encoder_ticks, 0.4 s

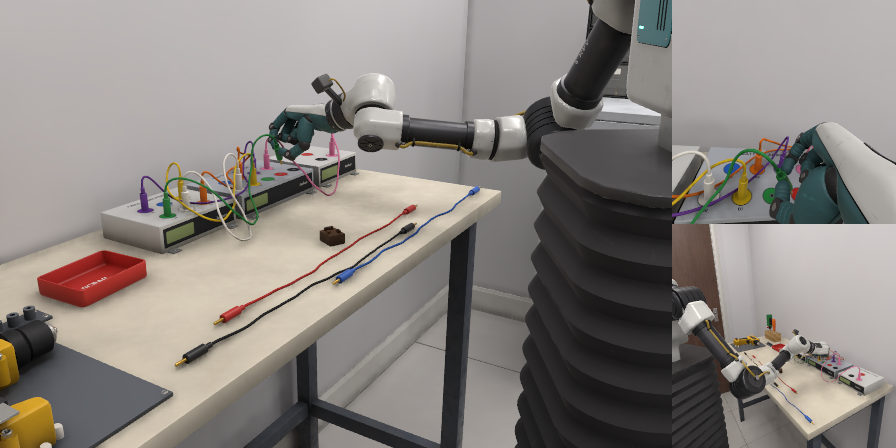R joints 5 34 93 -7 -43 78, 547 -485 98, 60 5 -80, 54 -76 36, 1, tips 18 35 106, 19 57 108, 7 45 62, -10 43 56, -22 42 51. Torso joints 362. Base. Camera 377 740 390, 4 -94 -33, -100 -4 -1
2106,2440,3111,1972,1564,2940,1,18,35,106,19,57,108,7,45,62,-10,43,56,-22,42,51,362,0,0,2048

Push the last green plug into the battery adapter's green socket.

2167,2394,3057,1918,1520,3126,0,19,43,102,20,49,103,7,45,62,-10,43,56,-22,42,51,362,0,0,2048
